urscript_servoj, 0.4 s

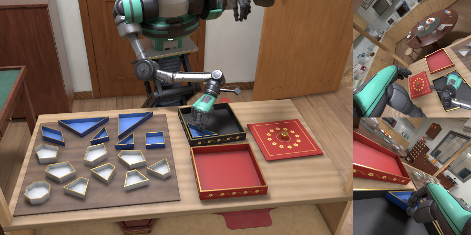R joints 44 -3 -52 72 -27 -106 91, 563 -60 41, 19 -24 -95, 57 -77 30, 0, tips 15 41 124, 23 54 125, 7 53 125, -10 43 56, -22 42 51. L joints 110 31 -57 100 74 -113 60, 459 87 474, 0 0 -100, -100 0 0, 96, tips 15 12 123, 21 -106 124, 4 -106 125, -13 -107 122, -28 -104 102. Torso joints 281. Base. Camera 1646 -592 965, -76 29 -59, 36 93 0
servoj([0.7730, -0.0445, -0.9003, 1.2546, -0.4720, -1.8488, 1.5820]) # right
rq_move(255) # right
set_thumb([0.015, 0.041, 0.124]) # right
set_index([0.023, 0.054, 0.125]) # right
set_middle([0.007, 0.053, 0.125]) # right
set_ring([-0.010, 0.043, 0.056]) # right
set_little([-0.022, 0.042, 0.051]) # right
servoj([1.9254, 0.5429, -1.0012, 1.7367, 1.2882, -1.9710, 1.0417]) # left
rq_move(0) # left
set_thumb([0.015, 0.012, 0.123]) # left
set_index([0.021, -0.106, 0.124]) # left
set_middle([0.004, -0.106, 0.125]) # left
set_ring([-0.013, -0.107, 0.122]) # left
set_little([-0.028, -0.104, 0.102]) # left
set_torso([0.281])
set_base([0.000, 0.000, 0.0000])

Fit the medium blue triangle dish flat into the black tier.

servoj([0.8034, -0.0110, -0.9504, 1.2341, -0.4009, -1.8367, 1.6268]) # right
rq_move(254) # right
set_thumb([0.017, 0.059, 0.116]) # right
set_index([0.021, 0.044, 0.121]) # right
set_middle([0.006, 0.044, 0.120]) # right
set_ring([-0.010, 0.042, 0.056]) # right
set_little([-0.021, 0.041, 0.051]) # right
servoj([1.9269, 0.5429, -1.0003, 1.7363, 1.2891, -1.9723, 1.0414]) # left
set_base([0.000, 0.000, 0.0002])
